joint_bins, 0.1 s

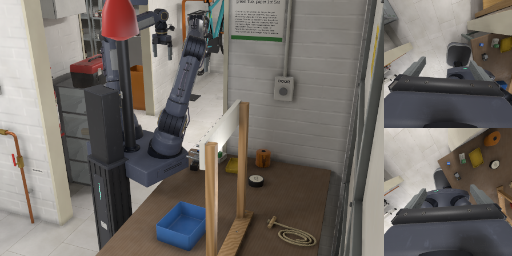R joints -32 16 11 76 -18 101 41, 373 -62 491, 0 0 -100, 0 -100 0, 110. L joints -10 11 4 71 -21 103 10, 424 250 491, 0 0 -100, 0 -100 0, 110. Torso joints 580. Base. Camera -1083 -1445 1012, 66 64 -39, 69 -72 -2

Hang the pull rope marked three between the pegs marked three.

128 128 128 128 128 128 128 255 128 128 128 128 128 128 128 255 128 135 130 132
